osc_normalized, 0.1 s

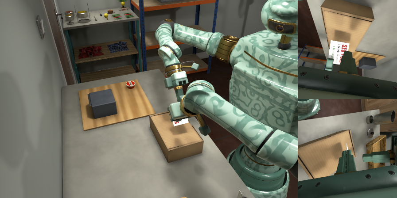R 410 -137 1028, 12 62 -77, 16 76 63, 0. L 469 -80 1030, -9 -57 -82, 98 -21 3, 0. Base. Camera 857 437 1575, -38 -72 -58, -87 49 -4

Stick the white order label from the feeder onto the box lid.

[0.015, 0.009, -0.083, -0.001, -0.009, -0.007, 1.00, -0.020, -0.021, -0.050, 0.010, 0.000, 0.007, 1.00, 0.000, 0.000, 0.000]
